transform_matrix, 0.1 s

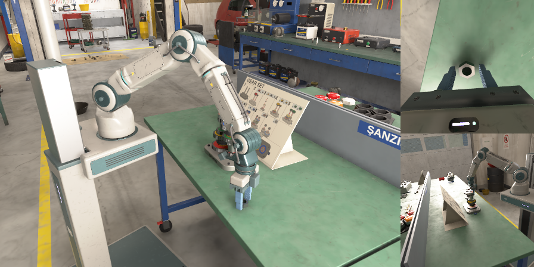R 222 -542 14, 0 -1 -100, 97 23 0, 50. Base. Camera -401 -1052 644, 59 68 -43, 75 -66 -2
matrix: -0.231 0.973 0.001 0.222 0.973 0.231 -0.007 -0.542 -0.007 0.000 -1.000 0.014; gripper: 0.050
base: 0.000 0.000 0.000

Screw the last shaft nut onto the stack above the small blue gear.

matrix: -0.231 0.973 0.001 0.222 0.973 0.231 -0.006 -0.542 -0.006 0.000 -1.000 0.014; gripper: 0.020
